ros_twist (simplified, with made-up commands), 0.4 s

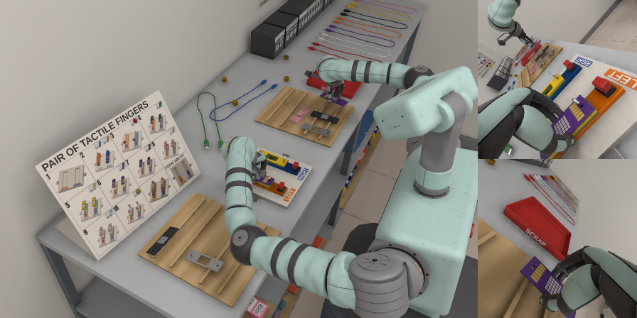R 451 -631 911, 0 -2 -100, -19 -98 2, 29, tips 13 19 104, 17 60 105, 3 61 105. L 512 -135 892, 1 -1 -100, 1 100 -1, 29, tips 13 -19 104, 18 -61 105, 3 -61 105. Base. Camera 99 737 1847, 35 -64 -68, -87 -49 1

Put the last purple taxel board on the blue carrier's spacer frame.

right_twist: {linear: {x: 0.007, y: 0.049, z: 0.041}, angular: {x: 0.00, y: 0.00, z: 0.59}}
right_gripper: {position: 0.014}
right_thumb: {thumb_x: 0.000, thumb_y: 0.000, thumb_z: 0.000}
right_index: {index_x: 0.000, index_y: 0.000, index_z: 0.000}
right_middle: {middle_x: 0.000, middle_y: 0.000, middle_z: 0.000}
left_twist: {linear: {x: 0.001, y: 0.001, z: -0.001}, angular: {x: 0.00, y: 0.00, z: 0.00}}
left_gripper: {position: 0.035}
left_thumb: {thumb_x: -0.002, thumb_y: 0.024, thumb_z: 0.003}
left_index: {index_x: 0.000, index_y: -0.021, index_z: 0.004}
left_middle: {middle_x: -0.001, middle_y: -0.014, middle_z: 0.001}
cmd_vel: {linear: {x: 0.000, y: 0.000}, angular: {z: 0.000}}
